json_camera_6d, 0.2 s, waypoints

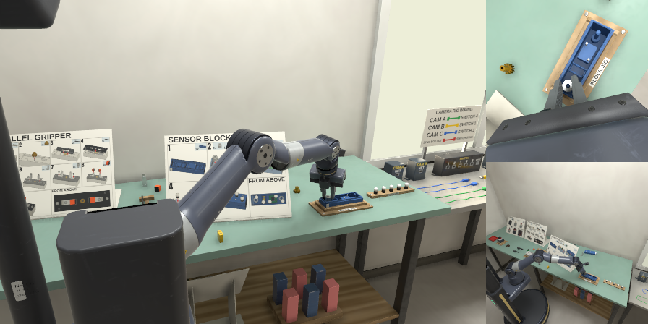R 304 114 1220, 21 71 67, 88 16 -44, 19. Base. Camera 586, -1 -94 -35
{"arm": {"position": [0.304, 0.114, 1.220], "rotation": [0.420, -0.682, 0.599, 0.884, 0.158, -0.440], "gripper": 0.019}, "base": [0.000, 0.000, 0.000]}

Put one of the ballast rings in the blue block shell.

{"arm": {"position": [0.303, 0.116, 1.220], "rotation": [0.421, -0.680, 0.601, 0.884, 0.158, -0.439], "gripper": 0.034}, "base": [0.000, 0.000, 0.000]}
